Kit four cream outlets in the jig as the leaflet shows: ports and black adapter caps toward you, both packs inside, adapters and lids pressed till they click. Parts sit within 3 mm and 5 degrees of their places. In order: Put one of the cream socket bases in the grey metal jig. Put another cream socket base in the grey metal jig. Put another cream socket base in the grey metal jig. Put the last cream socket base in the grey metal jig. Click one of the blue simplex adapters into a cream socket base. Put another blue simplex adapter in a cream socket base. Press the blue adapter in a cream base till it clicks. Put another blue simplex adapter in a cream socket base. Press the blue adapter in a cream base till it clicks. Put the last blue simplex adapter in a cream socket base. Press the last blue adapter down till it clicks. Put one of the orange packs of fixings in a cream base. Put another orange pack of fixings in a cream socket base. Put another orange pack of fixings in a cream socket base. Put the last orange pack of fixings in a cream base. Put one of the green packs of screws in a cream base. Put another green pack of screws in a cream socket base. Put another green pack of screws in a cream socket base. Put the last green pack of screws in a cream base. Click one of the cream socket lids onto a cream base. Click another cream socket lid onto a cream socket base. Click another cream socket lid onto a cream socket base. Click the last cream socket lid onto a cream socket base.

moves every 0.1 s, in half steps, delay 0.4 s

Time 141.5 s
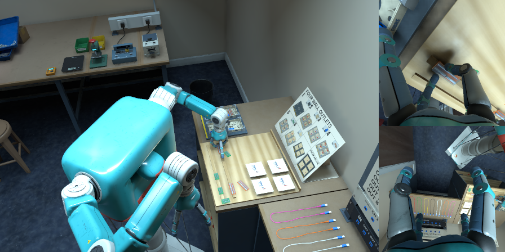C544 R483714379499600500546500589126t500427623i572500623m500572623r428500623e437693333 L519829553500600500599500513019t500516624i596500608m500484624r404500608e457761589

Lt500495498i495500504m500508497r505500504
Lt500494498i495500504m500509496r505500504
Lt500493497i495500504m500511495r504500503
L499498501i495500504m500512494r506500504
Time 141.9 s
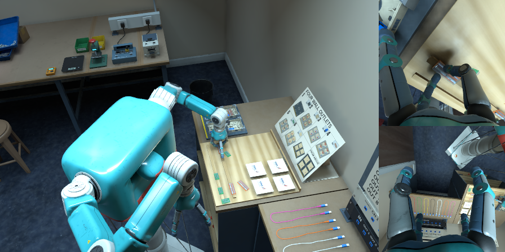C544 R483714379499600500546500589126t500427623i572500623m500572623r428500623e437693333 L519829553500600500599500513012t500513621i594500610m500487622r406500610e457761589

L499484501t500492496i495500503m500513493
L500468506t500491495i497500502m500515492r506500504
L498458521t500490495i498500501r506500503
L495458542i496500502r506500503
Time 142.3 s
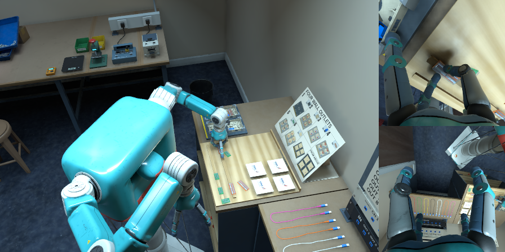C544 R483714379499600500546500589126t500427623i572500623m500572623r428500623e437693333 L519829553500600500599500513011t500512622i590500614m500487622r411500614e457761589

L494470568
L492484589i495500503r505500503
L490494596500498500500i495500503
L490498596e467480506
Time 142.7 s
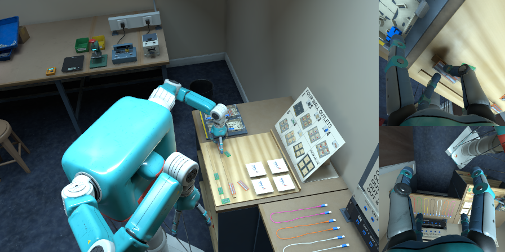C544 R483714379499600500546500589126t500427623i572500623m500572623r428500623e437693333 L519821557500600500599500513011t500513623i584500618m500488622r419500619e456756592

L490498596
L490498596
L491498597
L491496597501498499500
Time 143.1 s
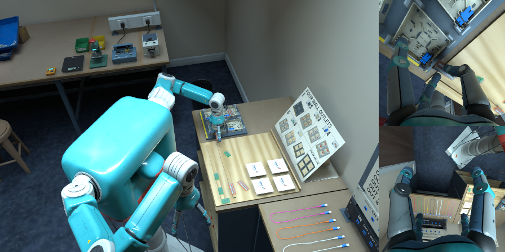C544 R483714379499600500546500589126t500427623i572500623m500572623r428500623e437693333 L517820575500600500599500514011t500513623i579500621m500488622r423500622e450750595

L490496596
L488498594
L492502586
L492506572
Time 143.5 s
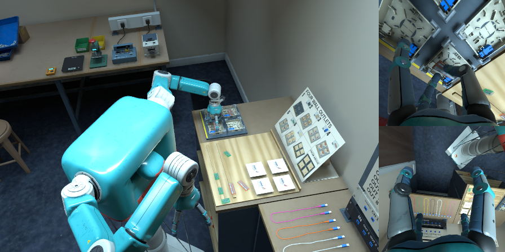C544 R483714379499600500546500589126t500427623i572500623m500572623r428500623e437693333 L515819596500600499599500514011t500513623i577500621m500488622r424500622e446746596

L493512552
L497516535
L499512517
hold
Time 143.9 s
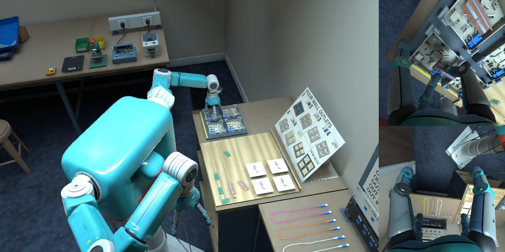C544 R483714379499600500546500589126t500427623i572500623m500572623r428500623e437693333 L513820617500600499599500515011t500513623i577500621m500488622r424500622e447744596

hold
hold
L497502500500498500500
L497510500
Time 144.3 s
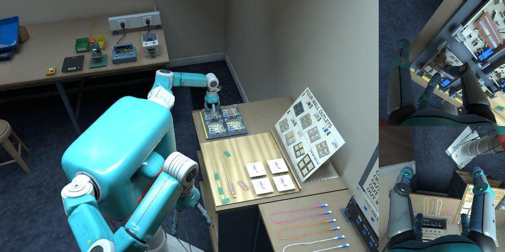C544 R483714379499600500546500589126t500427623i572500623m500572623r428500623e437693333 L513823622500600499599500515011t500513623i577500621m500488622r424500622e449745596

L497514500
L499514501
L499512501
L497506500
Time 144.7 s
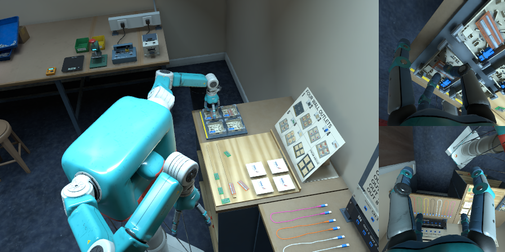C544 R483714379499600500546500589126t500427623i572500623m500572623r428500623e437693333 L513823622500600500599500515011t500513623i577500621m500488622r424500622e449746596

L496502498
L496500498t500496498
L497500500t500502504i519500487m500496505r480500486
hold
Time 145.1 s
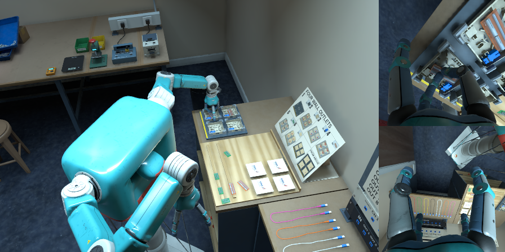C544 R483714379499600500546500589126t500427623i572500623m500572623r428500623e437693333 L512827622500600500599500516000t500506619i577500621m500497618r424500622e449748595

Lt500499502m500498504r483500488
Lt500496501m500502502
Lt500495500m500503501
Lt500496498m500504498r500500501
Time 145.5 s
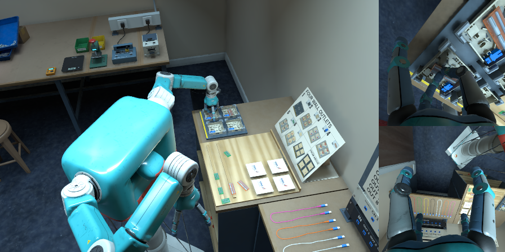C544 R483714379499600500546500589126t500427623i572500623m500572623r428500623e437693333 L512827622500600500599500516000t500507622i586500616m500495621r415500617e449748595

Lt500494497i498500502m500505497r504500504
L500498500i497500503r505500504
Li496500503m500505498
L500494500i497500503r502500502
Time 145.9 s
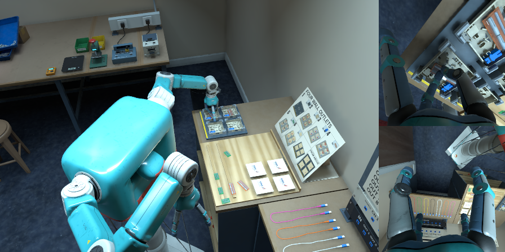C544 R483714379499600500546500589126t500427623i572500623m500572623r428500623e437693333 L512827622500600500599500515000t500506624i596500609m500496623r403500608e449748595

L499486501i497500502r504500503
L499482501i496500503m500506497
L500486500t500490494m500513492r503500502
Lt500487492i494500504m500517489r504500503
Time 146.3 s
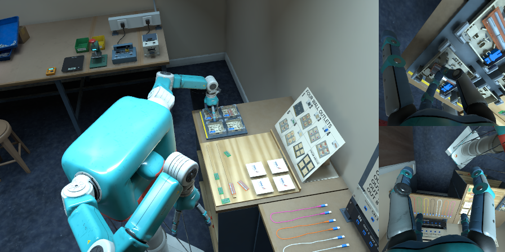C544 R483714379499600500546500589126t500427623i572500623m500572623r428500623e437693333 L512827622500600500599500516000t500505624i592500612m500496623r408500612e449748595

Li494500504m500517489r506500504
Li494500504
Lt500504500i504500497m500497501r498500498
Lr496500497
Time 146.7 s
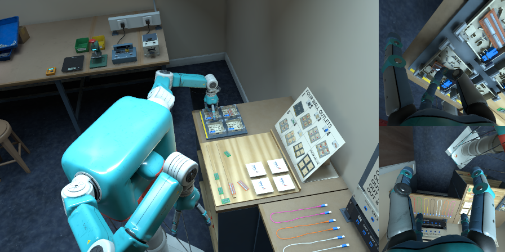C544 R483714379499600500546500589126t500427623i572500623m500572623r428500623e437693333 L512824622500600500599500515000t500504623i588500615m500496623r412500615e448746596

Lt500504500r495500496
Lt500504499i505500496m500497500r494500496
Lt500504500i505500496m500497500r494500495
Lt500504500i505500496m500497500r494500496
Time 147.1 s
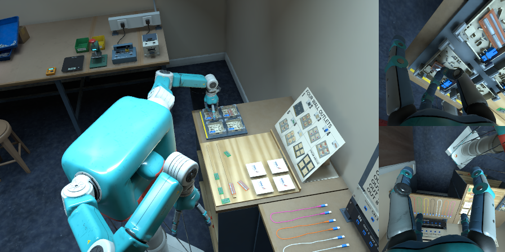C544 R483714379499600500546500589126t500427623i572500623m500572623r428500623e437693333 L512824622500600500599500515000t500507624i586500617m500495623r415500617e448746596

Lt500504500i505500495m500497500r496500497
Lt500504499i505500496m500497500r496500496
Lt500504499i504500496m500497500
Lt500505500m500497500r498500498
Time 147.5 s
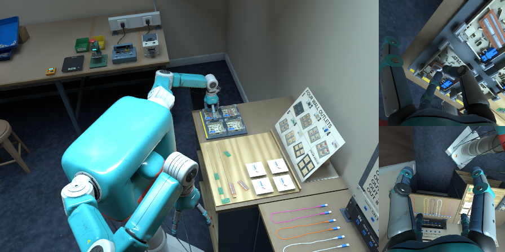C544 R483714379499600500546500589126t500427623i572500623m500572623r428500623e437693333 L512824622500600500599500515007t500512623i593500611m500492623r407500611e448746596

Lt500506501i501500499m500497500r498500498
Lm500497500
Lm500497500
L499494501m500497500
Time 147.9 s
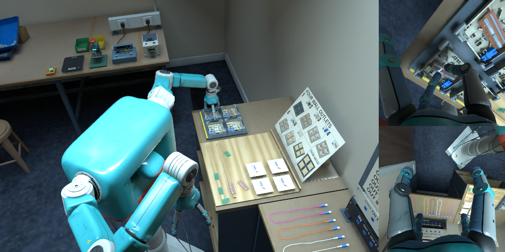C544 R483714379499600500546500589126t500427623i572500623m500572623r428500623e437693333 L512824622500600500599500515015t500517622i597500607m500489623r406500610e448746596

L499480501m500497500
L499472496500498500500m500497500
L498482483500488500500m500497500
L497496476500478500500m500497500
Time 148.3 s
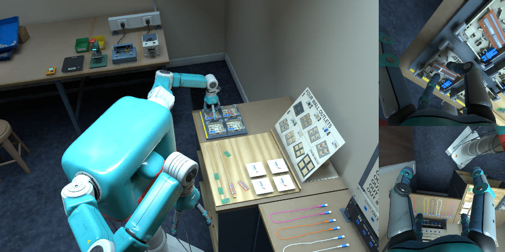C544 R483714379499600500546500589126t500427623i572500623m500572623r428500623e437693333 L512824622500600500599500515022t500521623i598500606m500486623r406500610e448746596

L497508481500476500500m500497500
L498514491500480500500m500496500
L499508496500488500500
hold
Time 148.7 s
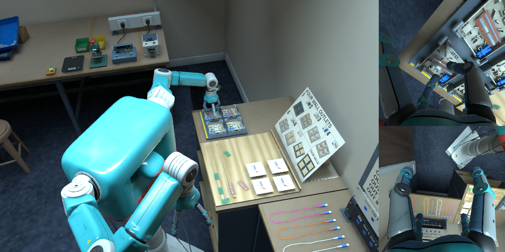C544 R483714379499600500546500589126t500427623i572500623m500572623r428500623e437693333 L512821619500600500598500522025t500521623i598500606m500483623r406500610e447744597

L499498501
hold
L500500500
L500508500
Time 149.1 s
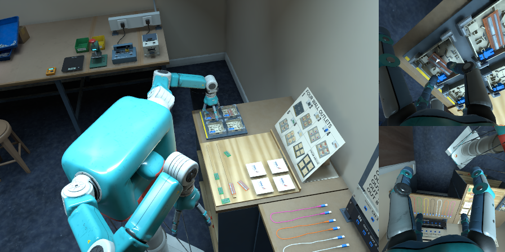C544 R483714379499600500546500589126t500427623i572500623m500572623r428500623e437693333 L512823617500600500594500533029t500521623i598500606m500479623r406500610e446745596

L499514501
L499518501
L500516500
L500510500
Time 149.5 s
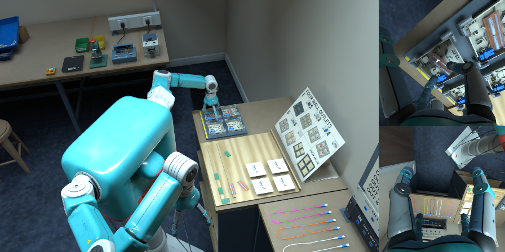C544 R483714379499600500546500589126t500427623i572500623m500572623r428500623e437693333 L512823618500600500594500533030t500521623i598500606m500478623r406500610e446745596

L499506501
hold
hold
Lt500498500i498500502m500502500r498500498
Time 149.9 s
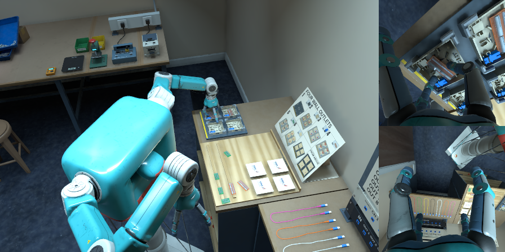C544 R483714379499600500546500589126t500427623i572500623m500572623r428500623e437693333 L512827618500600500594500533030t500521623i598500606m500478623r406500610e447748595

Lt500494500m500505500
hold
L500498500t500494500m500505500
Lt500494500m500505500
Lt500497498i499500501m500505498
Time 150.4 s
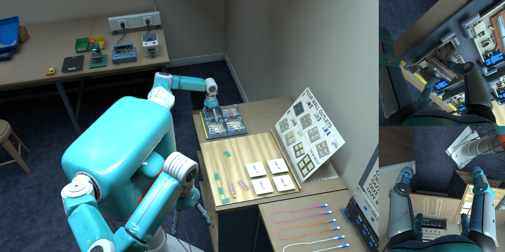C544 R483714379499600500546500589126t500427623i572500623m500572623r428500623e437693333 L511828618500600500594500533026t500519623i597500607m500480623r406500611e447748595

Lt500493496i496500503m500512494r500500499
Lt500495496i495500504m500510495r501500501
Lt500494497i495500504m500509496r501500501
Lt500496498i496500503r501500501
Lt500495498i496500503m500508497
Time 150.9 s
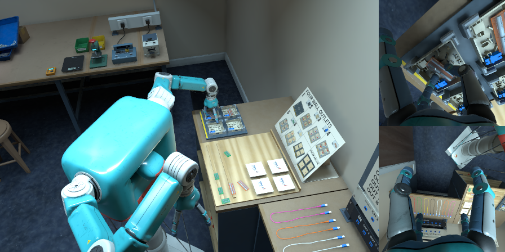C544 R483714379499600500546500589126t500427623i572500623m500572623r428500623e437693333 L512828618500600500594500533019t500515624i596500609m500483624r407500611e447748595

Lt500494498i495500504m500509496r502500502
L499498501t500493497i495500503m500510495r503500502
L499482501t500492496i494500504m500512494r503500502
L501466501501504501500t500491495i494500503m500513493r504500502
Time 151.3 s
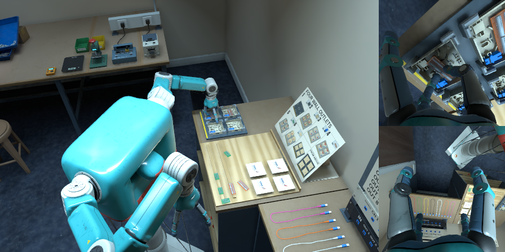C544 R483714379499600500546500589126t500427623i572500623m500572623r428500623e437693333 L512828618500600500594500533012t500512622i591500612m500487622r408500613e447748595

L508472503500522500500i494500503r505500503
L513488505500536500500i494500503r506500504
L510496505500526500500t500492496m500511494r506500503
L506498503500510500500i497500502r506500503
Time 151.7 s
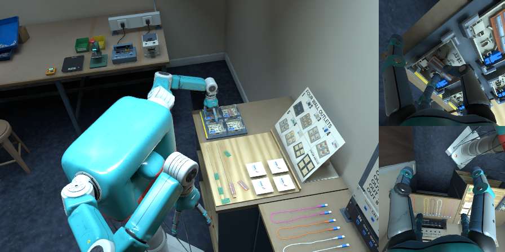C544 R483714379499600500546500589126t500427623i572500623m500572623r428500623e437693333 L511826618500600500594500533011t500512622i585500616m500487622r412500615e447747595

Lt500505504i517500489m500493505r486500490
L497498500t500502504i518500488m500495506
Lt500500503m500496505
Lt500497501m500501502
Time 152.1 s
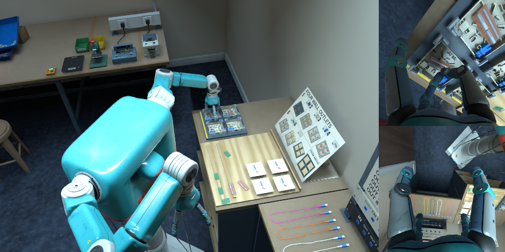C544 R483714379499600500546500589126t500427623i572500623m500572623r428500623e437693333 L514823619500600500599500515000t500506619i578500620m500496618r419500619e449744597

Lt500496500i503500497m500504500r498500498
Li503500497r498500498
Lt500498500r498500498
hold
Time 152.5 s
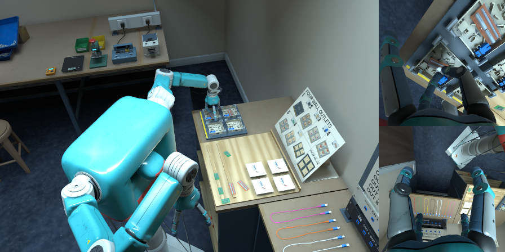C544 R483714379499600500546500589126t500427623i572500623m500572623r428500623e437693333 L513823619500600500599500515003t500507623i595500610m500491623r405500610e448744596

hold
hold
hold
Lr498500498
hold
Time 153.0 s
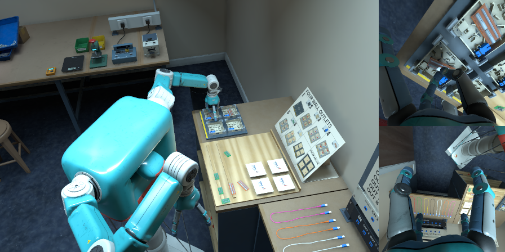C544 R483714379499600500546500589126t500427623i572500623m500572623r428500623e437693333 L513823619500600500599500515000t500505623i598500607m500493624r404500609e448744596

hold
L497502497
L493508495
L494512497
L497514497r498500498
L499512499
L497506500499500499500e499514496
L497502500
L494502500r498500498
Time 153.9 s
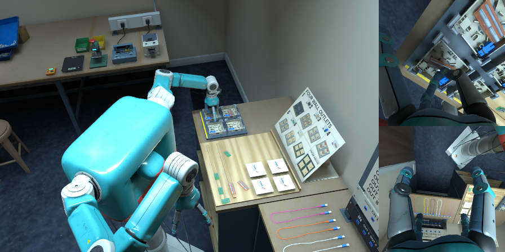C544 R483714379499600500546500589126t500427623i572500623m500572623r428500623e437693333 L513825618500600500599500515000t500505623i598500607m500493624r404500609e448746596

hold
hold
Lr498500498
hold
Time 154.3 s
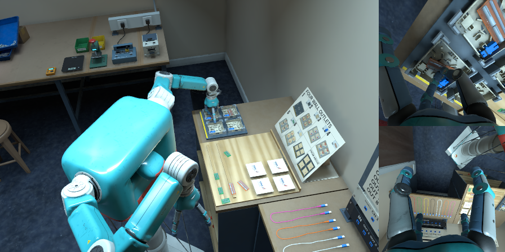C544 R483714379499600500546500589126t500427623i572500623m500572623r428500623e437693333 L512827618501600500599499515000t500505623i598500607m500494623r404500608e447747595

hold
Lr498500498
hold
Lr498500498
Lr498500498
Lr498500498
Lt500503500m500497500r498500498
Lt500504500r498500498
Lr498500498
Lt500504500m500497500r498500498
Lt500505500r498500498
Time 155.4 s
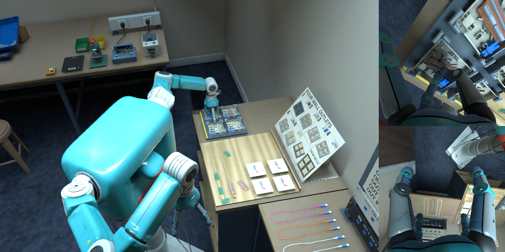C544 R483714379499600500546500589126t500427623i572500623m500572623r428500623e437693333 L512827618501600500599499515000t500505623i598500607m500494623r401500606e447747595

Lm500497500
Lt500505500m500497500
Lt500505500m500497500
Lt500505500m500497500
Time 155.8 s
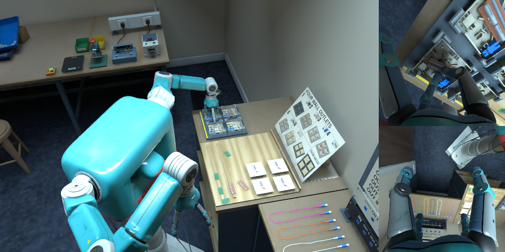C544 R483714379499600500546500589126t500427623i572500623m500572623r428500623e437693333 L512827618501600500599500515003t500508622i598500607m500492622r399500604e447747595

Lt500505500m500497500
Lt500505500m500497500
Lt500506500m500497500
Lt500506501m500497500
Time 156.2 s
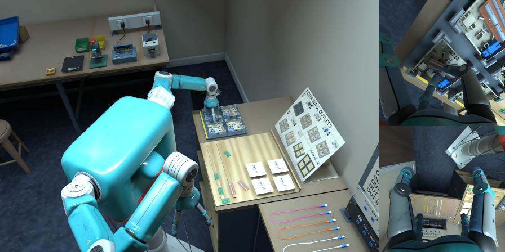C544 R483714379499600500546500589126t500427623i572500623m500572623r428500623e437693333 L512827618500600500599500515011t500514622i598500607m500490622r399500603e447747595

Lt500503501m500495502
Lm500495501
Lm500495501
hold
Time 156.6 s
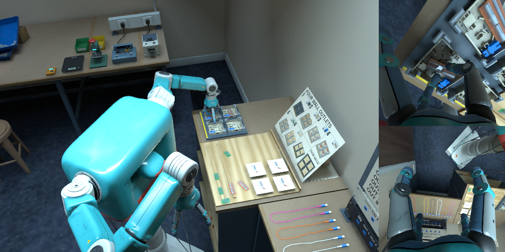C544 R483714379499600500546500589126t500427623i572500623m500572623r428500623e437693333 L512827618500600500599500515021t500521622i598500607m500487621r399500603e447747595

Lm500495501
hold
L500498500
Lm500499500
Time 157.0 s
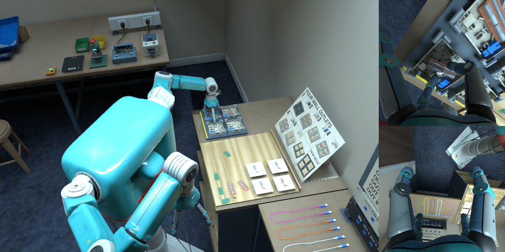C544 R483714379499600500546500589126t500427623i572500623m500572623r428500623e437693333 L512827618500600500599500515026t500522623i598500607m500482622r399500603e447747595

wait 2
L499498501500486500500
L499498501500470500500
L497498503500464500500
L496498501500468500500
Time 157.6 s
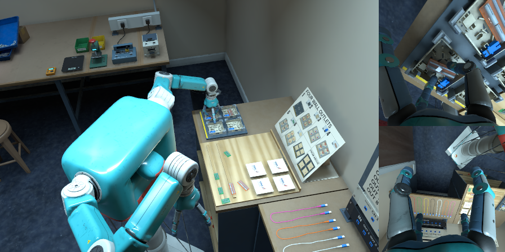C544 R483714379499600500546500589126t500427623i572500623m500572623r428500623e437693333 L512827618500600500599500515030t500522623i598500607m500478623r399500603e447747595

L497500500500480500500
L500502500
L500504500
hold
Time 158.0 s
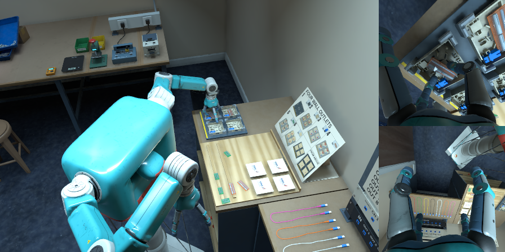C544 R483714379499600500546500589126t500427623i572500623m500572623r428500623e437693333 L512827618500600500594500535030t500522623i598500607m500478623r399500603e447748595

L497500500
hold
hold
L500498500
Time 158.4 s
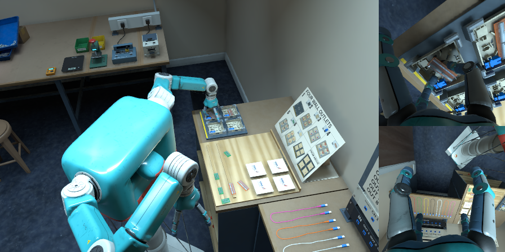C544 R483714379499600500546500589126t500427623i572500623m500572623r428500623e437693333 L512828618501600500591500541030t500522623i598500607m500478623r399500603e447749595

Lt500495500m500503500
hold
hold
Lm500503500
Lm500503500
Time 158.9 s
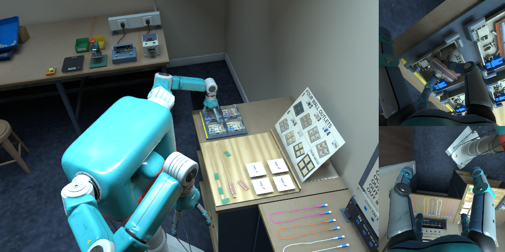C544 R483714379499600500546500589126t500427623i572500623m500572623r428500623e437693333 L511828618500600500592500540029t500521623i598500607m500479623r399500603e447749595

Lm500503500
Lm500503500
Lt500499500m500503500
Lt500498500m500504500
Lt500497499m500504499
Lt500496499
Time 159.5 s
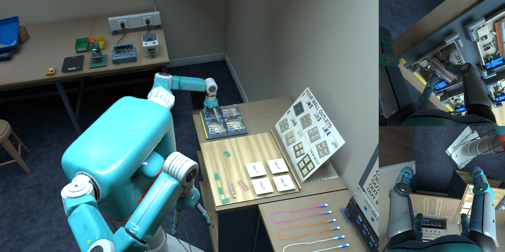C544 R483714379499600500546500589126t500427623i572500623m500572623r428500623e437693333 L511828618500600500592500540021t500518623i598500607m500483624r399500603e447749595

Lm500503498
Lt500496498m500501499
hold
L499498501
L500494500500502500500
L503494503500514500500
L505494506500528500500t500502501m500502499
L507496505500532500500t500504501m500503498
L507496505500530500500t500505502m500504498
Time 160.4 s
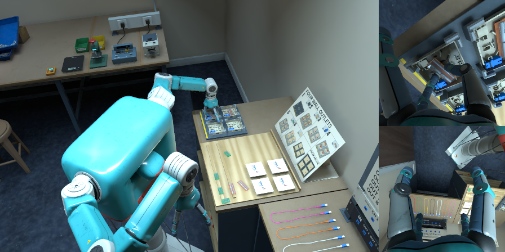C544 R483714379499600500546500589126t500427623i572500623m500572623r428500623e437693333 L511828618500600500592500540020t500516623i598500607m500482624r399500603e447749595

L504498504500520500500t500501500m500502499
L501498501t500499500m500500501
Lm500498501
Lm500498502
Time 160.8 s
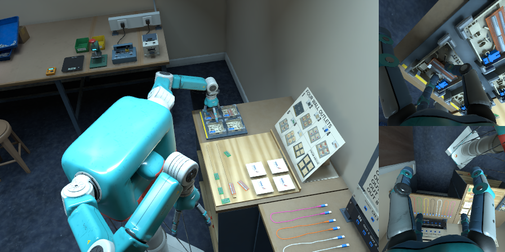C544 R483714379499600500546500589126t500427623i572500623m500572623r428500623e437693333 L512827619500600500597500524020t500517623i598500607m500483623r399500603e448747595

Lm500498501
L497494500m500498501
L497490500t500499500
L497490500
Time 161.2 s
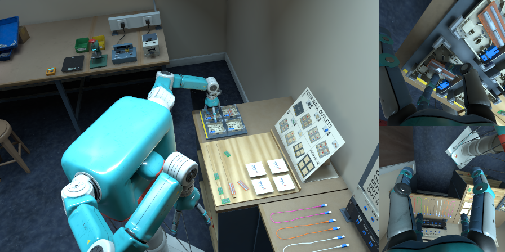C544 R483714379499600500546500589126t500427623i572500623m500572623r428500623e437693333 L513827619500600500599500516020t500517624i598500607m500484623r398500603e449747596

L499490501m500501500
L500492500m500501499
hold
hold
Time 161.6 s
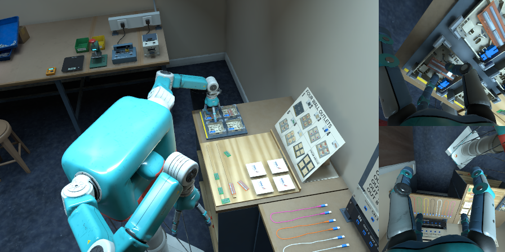C544 R483714379499600500546500589126t500427623i572500623m500572623r428500623e437693333 L513826619500600500599500516021t500517624i598500607m500482624r399500603e449746596

hold
Lt500505500m500497500
hold
Lm500496500
Lm500497500
hold
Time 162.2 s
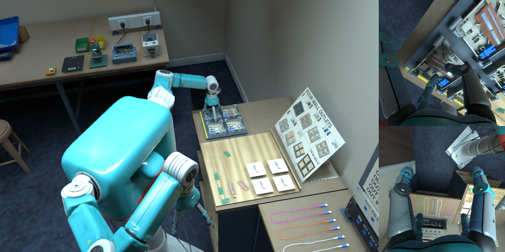C544 R483714379499600500546500589126t500427623i572500623m500572623r428500623e437693333 L513825619500600500599500516020t500516624i598500607m500483623r398500603e448746596

hold
hold
hold
hold
